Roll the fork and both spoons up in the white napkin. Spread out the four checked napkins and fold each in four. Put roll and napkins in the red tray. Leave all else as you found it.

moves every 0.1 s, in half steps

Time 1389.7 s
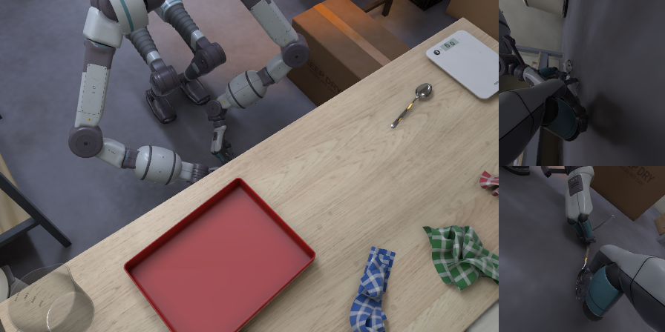C561 R453945474485598487572520566000t530555600i525562654m508554593e350828462 L475943511563570465547501588000t522448651i531433655m507430654e543836581

L511508513
Ri496521503
Lt507479490i501526488m502514493
Ri496520503
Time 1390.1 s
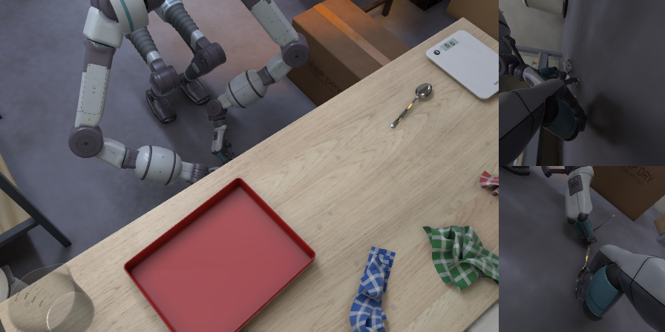C561 R453945474485598487572520566000t530555600i525562654m508554593e350828462 L476943511563569465548501588000t519444649i528431656m504429656e544836581

hold
Lt506483493m502515492
Ri497519504
hold
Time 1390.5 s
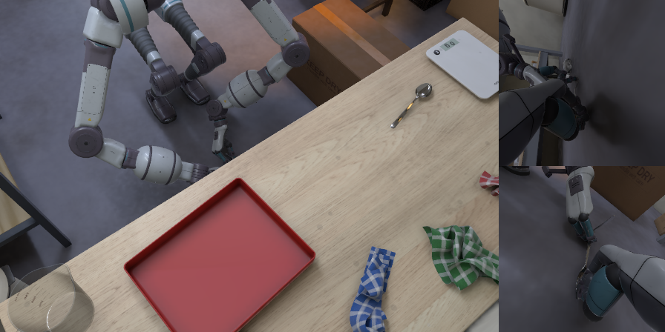C561 R453945474485598487572520566000t530555600i526561654m508554593e350828462 L476943512563569466547501588000t520442648i533433655m506428656e544836582

hold
R484536495i497518504 L503504506t506485494i495525488m501516492
hold
R485538493 L505506509
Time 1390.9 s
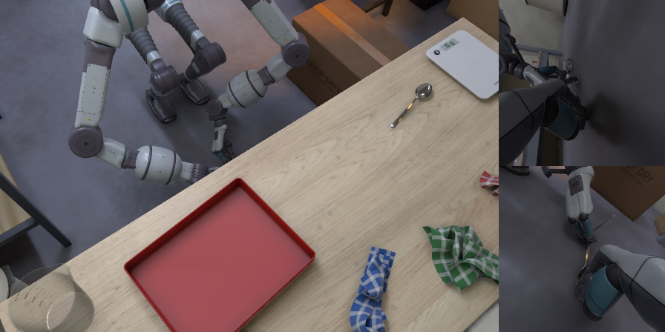C561 R453945474486598487572519566000t530555600i525562654m508554593e350828462 L476943512563569466547501588000t520441648i533432655m506428656e544836582

R485538493 L505506509
Ri497517503 Lt507486494m501517491
hold
Ri497516503 Lt508487494i496527487
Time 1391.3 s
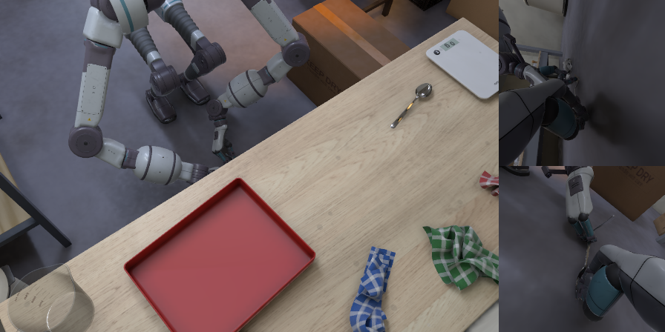C561 R453945474486598487572519566000t530555600i525563654m508554593e350828462 L476943512563569466547501588000t519441648i532432655m505428656e544836582

Ri497513503
Ri498511503
Ri498508503 Lt508488495i497526488m502518490
Ri498506503
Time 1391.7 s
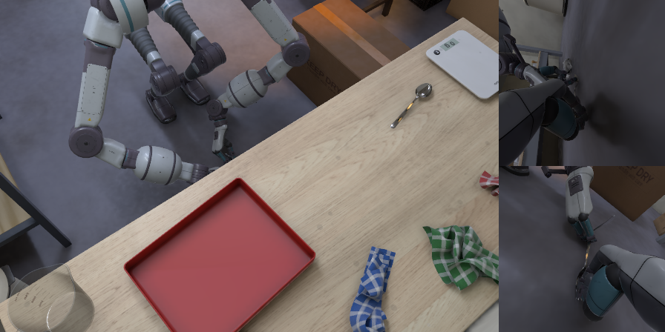C561 R453945474486598488572519566000t530555600i525563653m508554593e350828462 L476943512563569466547501588000t519441648i531431656m505428656e544836582

Ri499505502
R481536490i499504501
Ri499503501 L505504509
R479536488i499502501 L507504511t510488496
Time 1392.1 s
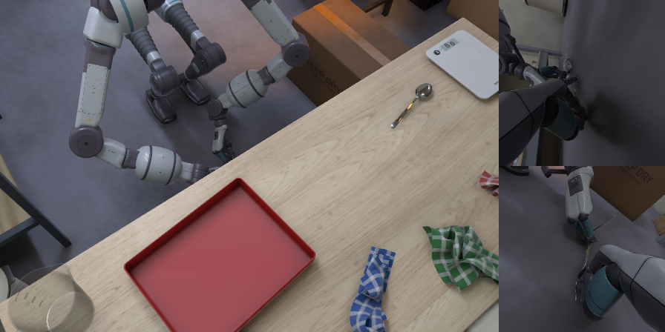C561 R453945474486598488573519566000t530555600i526561653m508554593e350828462 L476943512563570466547501588000t519441648i530430656m505429656e544836582

R479538486i500500501 Le504496498
R477538486i500499500
Ri500498499 Lt506484492i499526488m502514493
L507506511
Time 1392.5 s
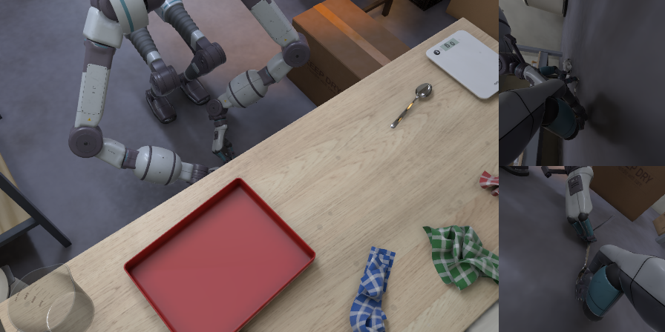C561 R453945474486598488573518566000t530555600i526560654m508554593e350828462 L476943512563570466547501588000t519440648i530430656m505428656e544835581

R479538486
Ri500500499 Lt506486494i497527488
Ri500501500
Ri501496498
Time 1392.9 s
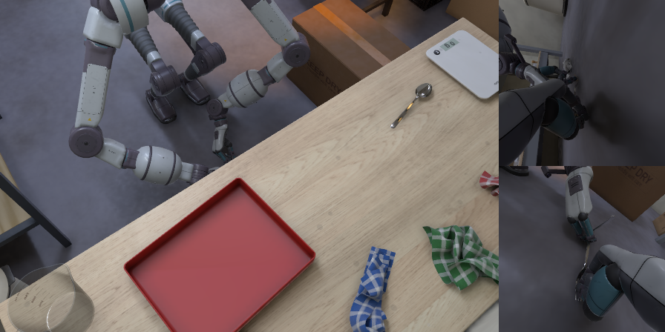C561 R453945474486598488573518566000t530555600i526560653m508554593e350828462 L477943512563569466547501588000t519438647i533430656m505428656e544835581

Ri501494498
Ri501492498
Ri501492497 L505504509
R475536484
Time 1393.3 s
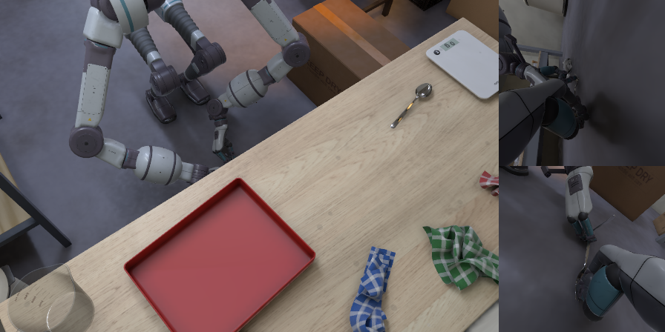C561 R453945474486598488573518566000t530555600i526557653m508554593e350828462 L477943512563569466547501588000t520438647i534430656m505428656e544835582

R475536484i501493496 L507506511t506488495m502516492
R474536481i501494497
Ri501496498 L507506511
Ri500498500 L507506511t506489495i495528487
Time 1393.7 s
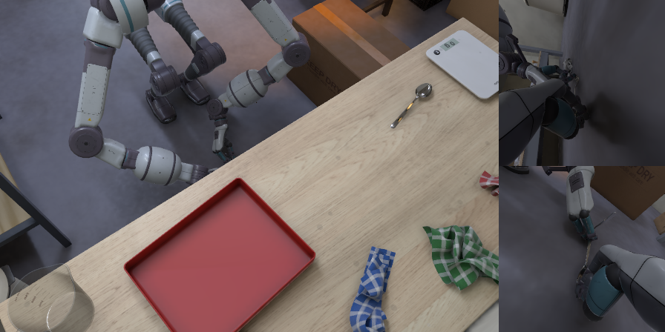C561 R453946473485598487573520566000t530555600i528548648m508554593e350828462 L477943512563569465547501588000t520437647i534430656m505427656e544835582

R479532486
hold
Lt506488494i498528488m502515493
Ri500501500
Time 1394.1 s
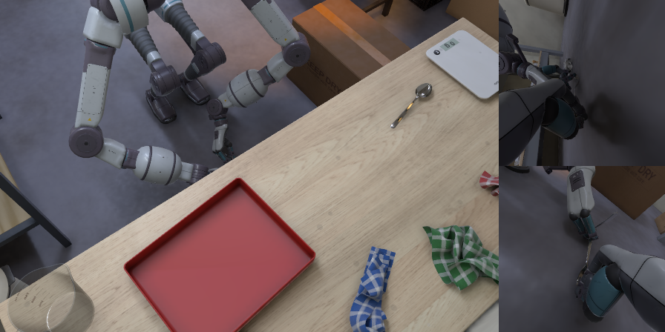C561 R452946473485598486573520566000t530554600i528547648m508554593e350828462 L477942512563569465547502588000t519437646i531428656m505427656e544835582

Ri500502501
hold
Ri499503502
L507508511
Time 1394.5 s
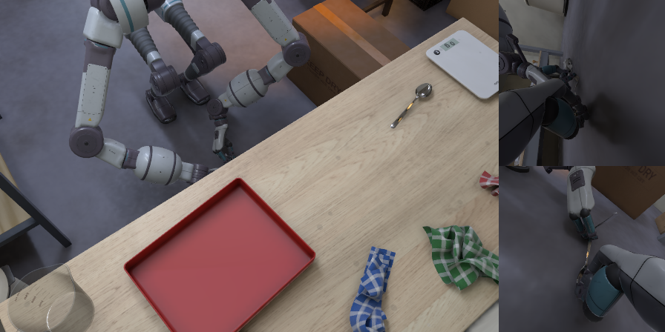C561 R453946473485598486572521566000t530554600i528547647m508554593e350828462 L477942513563569465547501588000t521436646i535430656m506427656e544835582

R479532486 Lm501516492
Ri499504502 L509508513i493527488m501518492
R477532484
Ri499505502 L509508513
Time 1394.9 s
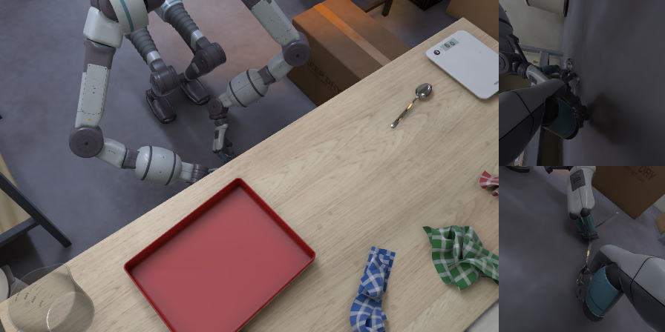C561 R452946473485598486572521566000t530554600i528547647m508554593e350828462 L477942513563569465547502588000t519435645i534430656m504426657e544835582

hold
R479534484
hold
hold
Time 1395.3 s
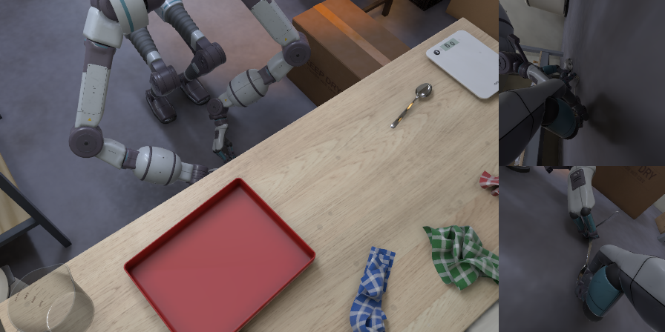C561 R452946473485598486572521566000t530555600i528547646m508554593e350828462 L477942513563569465547502588000t519435645i533430656m504426657e545835582

Ri499505503
Ri499505503
Ri499505503
hold
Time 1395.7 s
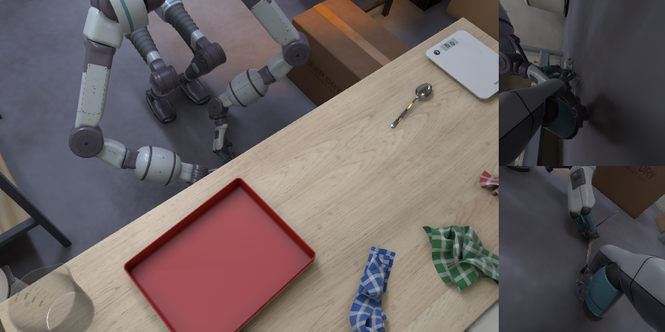C561 R452947472485598486572521566000t530555600i529545646m508554593e350828462 L477942513563569465547502588000t518435645i533430656m504426657e545835582

Ri499505504
hold
R479532486 L511510515
hold
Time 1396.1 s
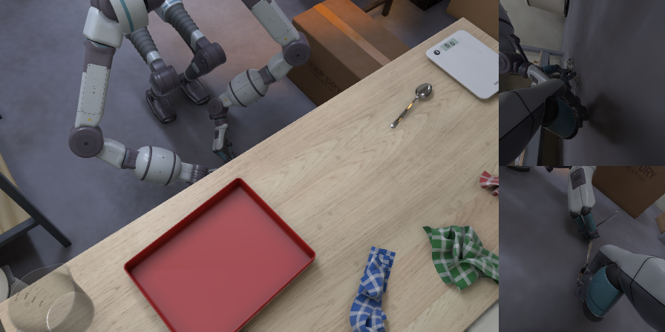C561 R452946472484598486572521566000t530554600i529544646m508554593e350828462 L477942513563569465547502588000t518435645i533431656m504425657e545835582

R479534484i498507504 L510510517
L512510517
R479534484i498508504
Ri498508504
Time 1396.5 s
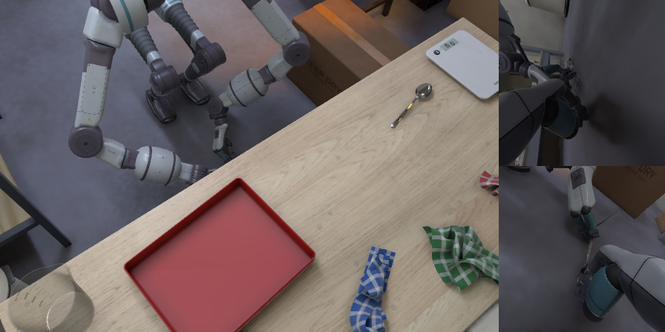C561 R452946472484598486572521566000t530554600i529545646m508554593e350828462 L477942513563569465547502588000t519434644i533430656m504425657e545835583

Ri498509504
hold
Ri497510505
hold
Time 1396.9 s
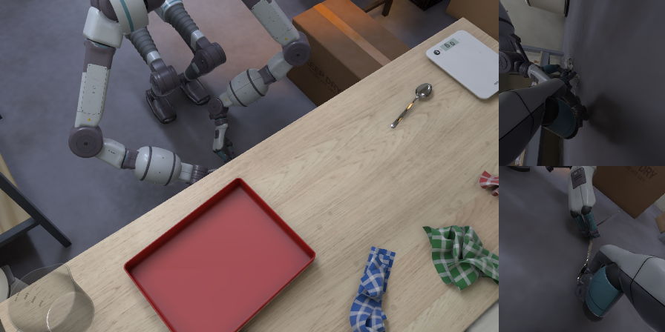C561 R452946472484598486572521566000t530554600i529545645m508554593e350828462 L477942513563569465547502588000t519433644i533430656m504425657e545835583

hold
hold
R479534486i497510506
R479534484 L512510517
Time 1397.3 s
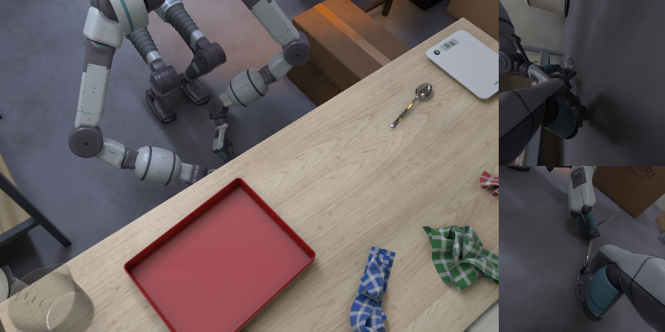C561 R452947472484598486572521566000t530554600i529544645m508554593e350828462 L477942513563569465547502588000t519433644i533430656m503425657e545835583

R477534484 L512510519
R478536482
Ri497511505
Ri497511505 Lm503518492
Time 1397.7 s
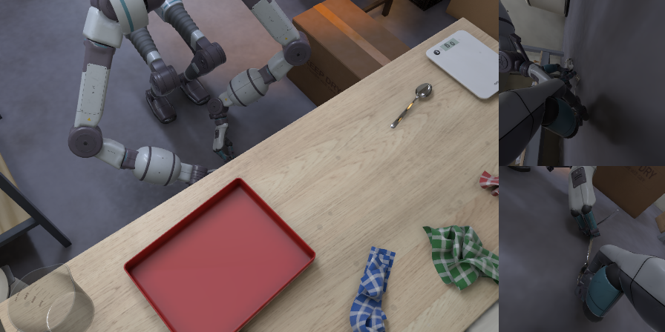C561 R451946472484598486572521566000t530554600i529545646m508554593e349827462 L477942513563569465547502588000t520431643i533431656m503425657e545835583

hold
Ri497512506 L512512517t505494498
Li496522490m503513494
Lt505495498i496518492m503511495
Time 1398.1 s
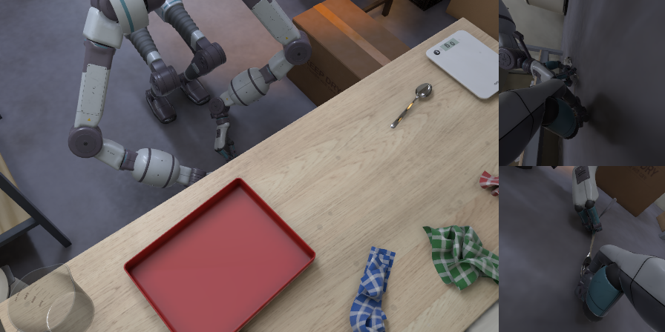C561 R449949470484598486572521566000t530554600i529544645m508554593e349828462 L479943515563569466546501589000t519435645i532435655m503429655e546835584

Lt504499501i497516494
Lt504502502i498513495m503509497
Lt504505503i499509497m503507498
Lt503508504i498506498m502506498
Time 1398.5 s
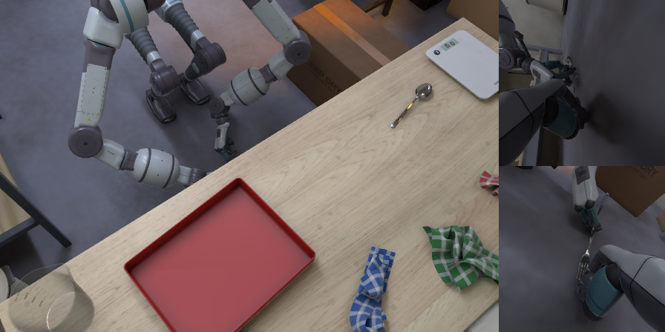C561 R449949470484598486572521566000t530554600i529544645m508554593e349828462 L479943516564569466546501589000t520439648i531435655m504430656e546835584

Lt502509504i498505498m502505498
Lt502505502m501503499
Lt502500500
R494516499 Lt502498500
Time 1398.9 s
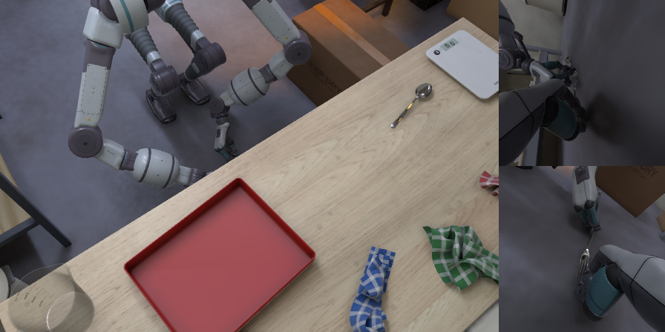C561 R449949470484598486572521566000t530554600i529544645m508554593e349828462 L479943516563569466547501588000t520447651i530434655m505432656e546835584

R490508497 Lt502496499i499508497
R486500495 Lt502495499
R486492495502498498500i497511506 Lt503494498i499509497
R488486495502498496500 Lt504492497m501504498
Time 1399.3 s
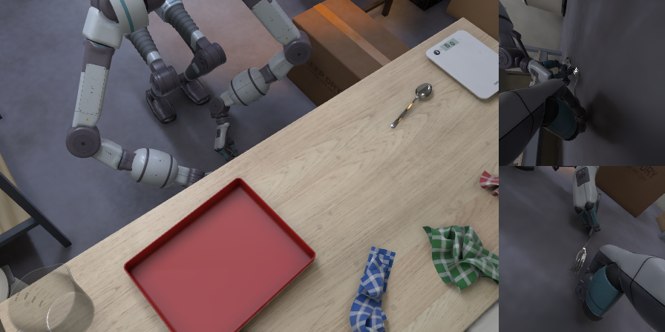C561 R448947469484598486572521566000t530555600i527552649m508554593e347826462 L479943516563569466547500588000t519447651i530434655m505430656e546834584

R490478495502498496500
R491472493502498496500 Lt504490497i499510497
R493470493i499502501
R494472497504498498500i499503501 Lt504489496i499511496
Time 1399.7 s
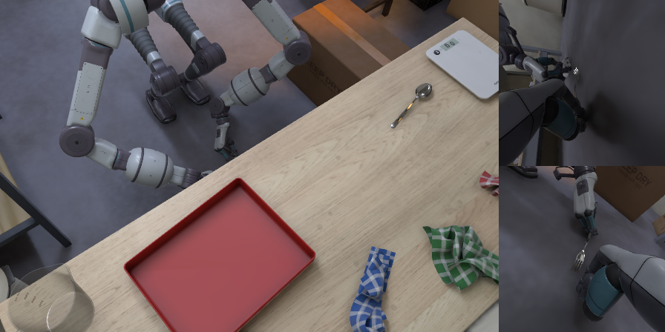C561 R446942468487598487571518568000t530555600i526557652m508554593e343823461 L479943516563569466547500588000t519447651i530434656m506430656e546834584

R494474497504498496500 Lt505488495m500505497
R496476498i500501501
R500482502502498496500 Lt505486495i499512495
R503484506504498496500e497490492
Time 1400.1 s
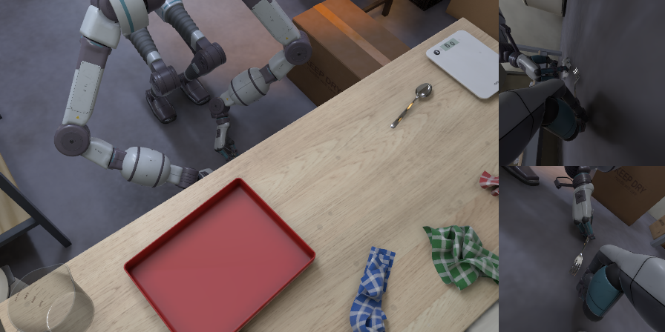C561 R445937468490599489571515569000t530555600i526560654m508554593e340821460 L479943516563569466547500588000t518446650i530435655m505430656e546834584

R509486513506498497500 Lt506485494i499513495m501506498
R514488517505498494500i500499500 Lt506484493i499513494
R518490522505496494500
R518490522507496495500 Lt507483493i499514494m501508497
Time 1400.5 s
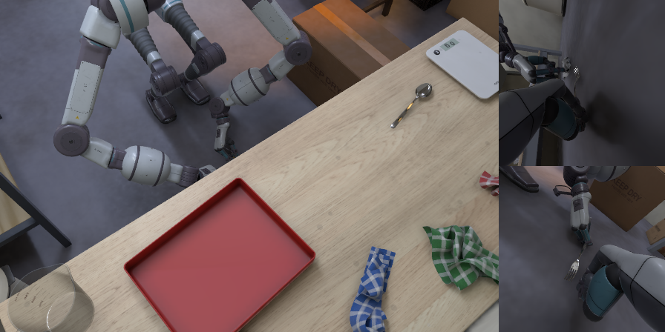C561 R448934471493599492570510571000t530555600i526560654m508554593e341820459 L479943515563569466547500588000t518445650i530435655m505430656e546834584

R516492520
R513494515504498498500 Lt507482492i498515494m501509496
R507498509 Lt507480491i498516493
R504498502500500498500
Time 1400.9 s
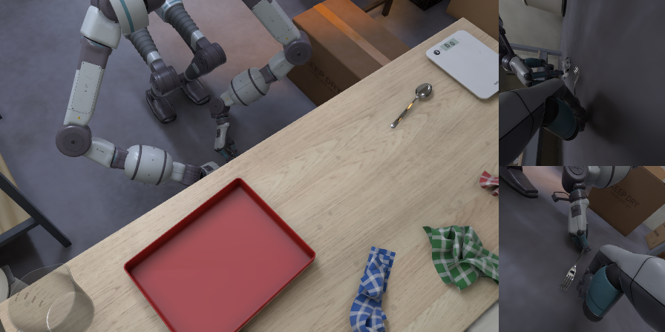C561 R451933475495600495569507572000t530555600i526560654m508554593e342821459 L479943516563569466547500588000t518444650i530435655m505430656e546834584

Lt508479490i499518492m501510495
R500500500
Lt509478490m501511495
hold
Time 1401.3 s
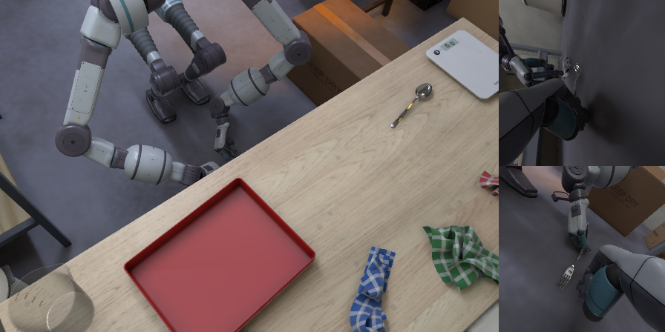C561 R451933475496600495569506572000t530555600i526560654m508554593e341821460 L479943516563569466547500588000t518442649i533438654m505430656e546834584

Lt509477489i496515494m501512494
Li496516493m501513493
Lt510476488i497518492
Li498520491m502514493
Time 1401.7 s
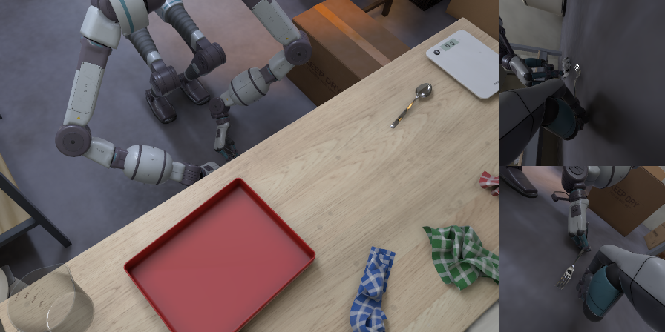C561 R451933475496600495569506572000t530555600i526560654m508554593e341821460 L479943516563569466547500588000t516441648i530437655m504429657e546834584

hold
Li497517493m502515493
Lt507484493i496514493m502517492
hold
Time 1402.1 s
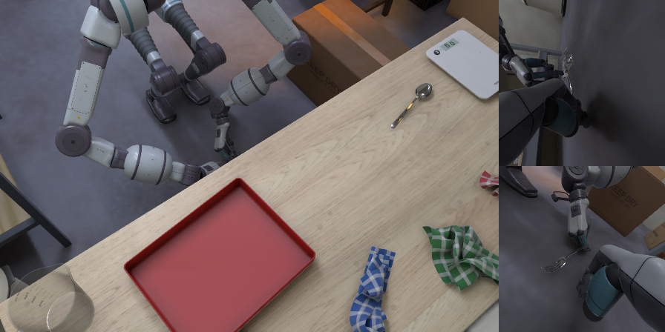C561 R451933475496600495569506572000t530555600i526560654m508554593e341821460 L479943515563569466547500588000t521432645i531450650m505430656e546834584

Lm502514493
Li499509495
hold
hold
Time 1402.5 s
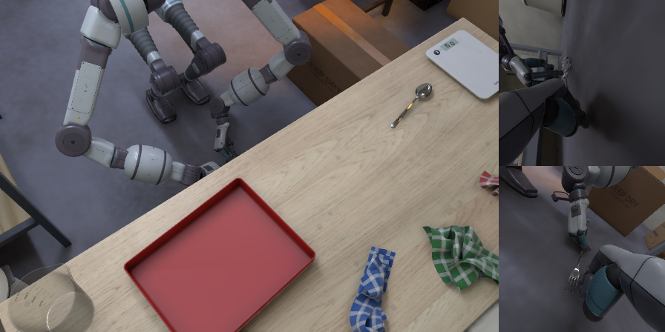C561 R451933475496600495569506572000t530555600i526560654m508554593e341821460 L479943516563569466547500588000t519431644i529450649m505432655e546835584

hold
hold
hold
hold
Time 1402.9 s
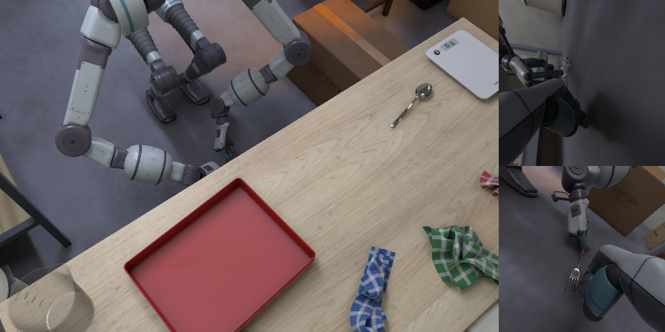C561 R451933475496600495569506572000t530555600i526560654m508554593e341821460 L479943516563569466547500588000t519431644i529450649m505432655e546834584

hold
hold
hold
hold
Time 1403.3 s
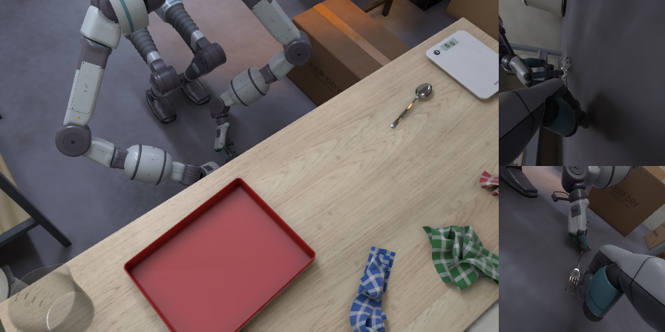C561 R451933475496600495569506572000t530555600i526560654m508554593e341821460 L479943516563569466547500588000t519431644i529450649m504432655e546834584

hold
hold
hold
hold
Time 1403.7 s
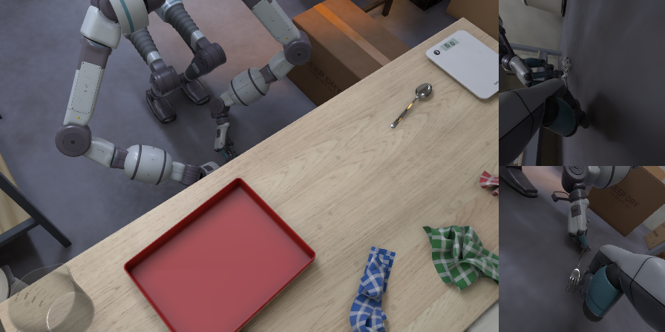C561 R451933475496600495569506572000t530555600i526560654m508554593e341821460 L479943516563569466547500588000t519431644i529450649m504432655e546834584

hold
hold
hold
hold
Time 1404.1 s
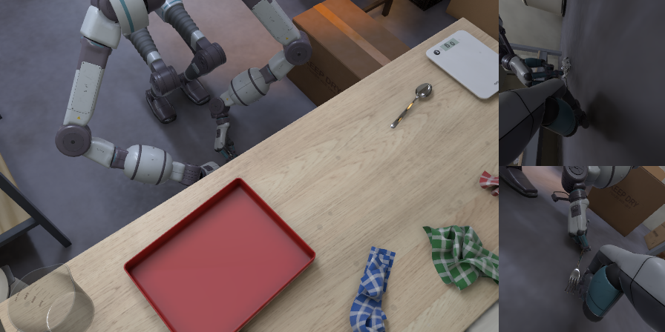C561 R451933475496600495569506572000t530555600i526560654m508554593e341821460 L479943516563569466547500588000t519431644i529450649m504432656e546834584

hold
hold
hold
hold
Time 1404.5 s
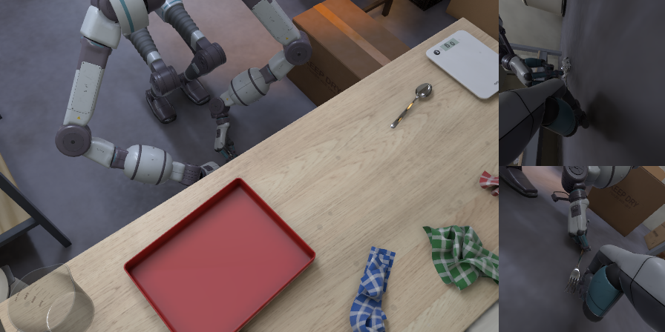C561 R451933475496600495569506572000t530555600i526560654m508554593e341821460 L479943516563569466547500588000t519431644i529450649m504432656e546834584

hold
hold
hold
hold
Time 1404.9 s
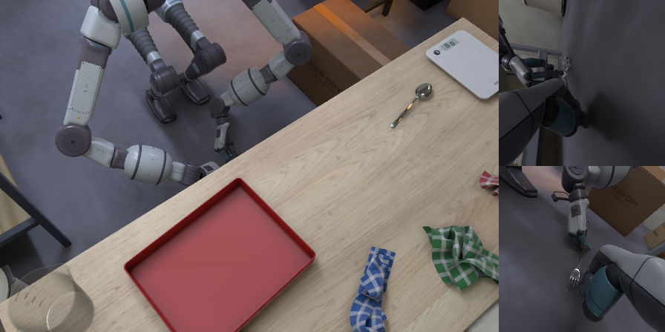C561 R451933475496600495569506572000t530555600i526560654m508554593e341821460 L479943516563569466547500588000t519431644i529450649m504432656e546834584

hold
hold
hold
hold
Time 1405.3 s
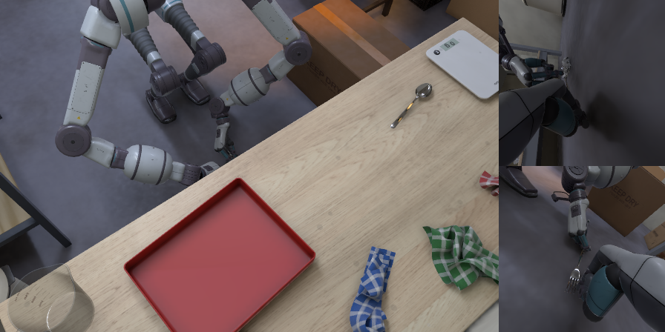C561 R451933475496600495569506572000t530555600i526560654m508554593e342821460 L479943516563569466547500588000t519431644i529450649m504432656e546834584

hold
hold
hold
hold
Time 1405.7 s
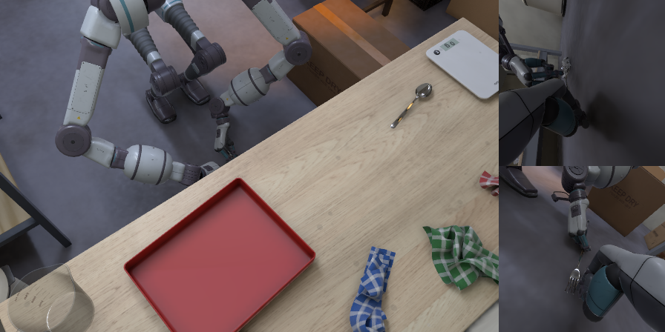C561 R451933475496600495569506572000t530555600i526560654m508554593e341821460 L479943516563569466547500588000t519431644i529450649m504432656e546834584

hold
hold
hold
hold
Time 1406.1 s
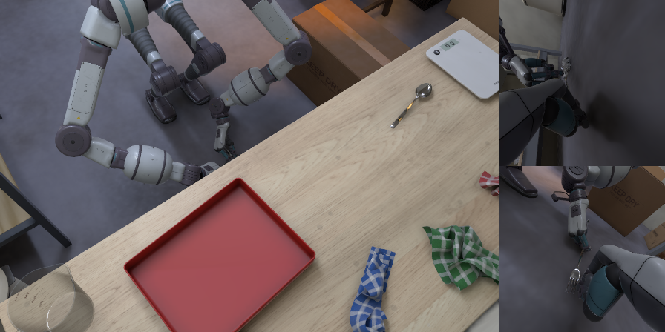C561 R451933475496600495569506572000t530555600i526560654m508554593e341821460 L479943516563569466547500588000t519431644i529450649m504432656e546834584

hold
hold
hold
hold
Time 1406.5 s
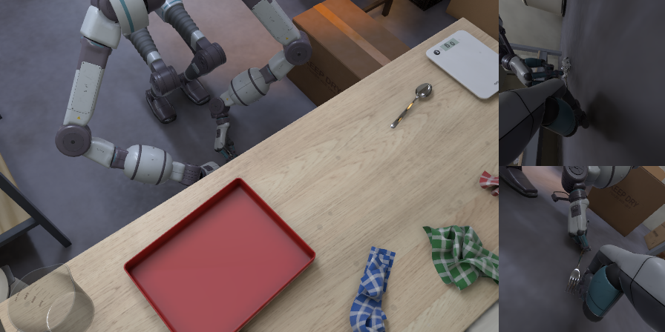C561 R451933475496600495569506572000t530555600i526560654m508554593e341821460 L479943516563569466547500588000t519431644i529450649m504432656e546834584

hold
hold
hold
hold
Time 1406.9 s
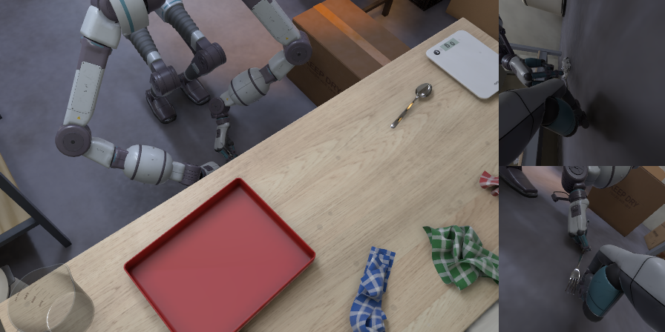C561 R451933475496600495569506572000t530555600i526560654m508554593e341821460 L479943516563569466547500588000t519431644i529450649m504432656e546834584

hold
hold
hold
hold
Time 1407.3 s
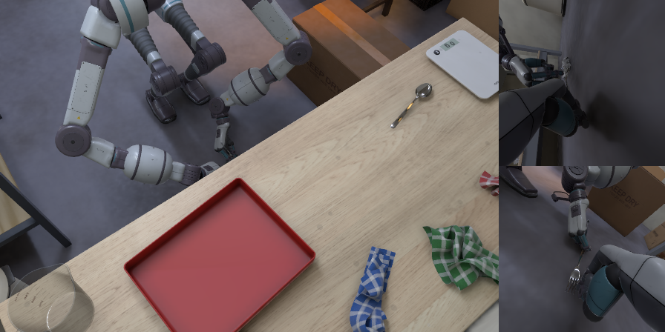C561 R451933475496600495569506572000t530555600i526560654m508554593e341821460 L479943516563569466547500588000t519431644i529450649m504432656e546834584

hold
hold
hold
hold
